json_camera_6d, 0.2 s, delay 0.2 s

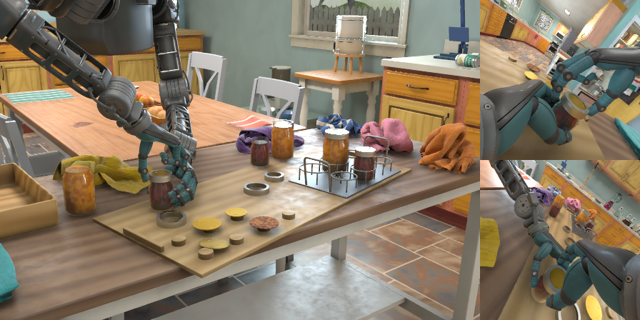R -187 32 1230, 0 95 31, 82 -17 55, 68, tips 15 5 124, 24 88 125, 6 88 125, -10 40 64. L -187 78 1247, -53 58 -62, -82 -16 55, 51, tips 15 -12 124, 21 -79 125, 4 -79 125, -13 -77 122. Base. Camera 496, 1 -95 -30
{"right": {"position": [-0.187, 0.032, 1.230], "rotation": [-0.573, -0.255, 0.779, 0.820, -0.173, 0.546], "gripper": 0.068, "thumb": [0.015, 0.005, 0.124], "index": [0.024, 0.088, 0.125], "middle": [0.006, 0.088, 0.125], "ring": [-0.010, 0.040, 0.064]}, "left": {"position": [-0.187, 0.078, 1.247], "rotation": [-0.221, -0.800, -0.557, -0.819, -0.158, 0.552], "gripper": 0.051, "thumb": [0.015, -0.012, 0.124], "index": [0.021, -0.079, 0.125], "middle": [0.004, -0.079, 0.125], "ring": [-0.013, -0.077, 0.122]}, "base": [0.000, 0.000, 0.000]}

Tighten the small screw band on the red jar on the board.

{"right": {"position": [-0.186, 0.032, 1.230], "rotation": [-0.779, -0.195, 0.595, 0.626, -0.231, 0.744], "gripper": 0.068, "thumb": [0.015, 0.005, 0.124], "index": [0.024, 0.088, 0.125], "middle": [0.006, 0.088, 0.125], "ring": [-0.010, 0.041, 0.066]}, "left": {"position": [-0.186, 0.078, 1.247], "rotation": [-0.220, -0.801, -0.557, -0.819, -0.159, 0.551], "gripper": 0.037, "thumb": [0.016, -0.047, 0.116], "index": [0.020, -0.062, 0.122], "middle": [0.004, -0.067, 0.123], "ring": [-0.013, -0.073, 0.121]}, "base": [0.000, 0.000, 0.000]}
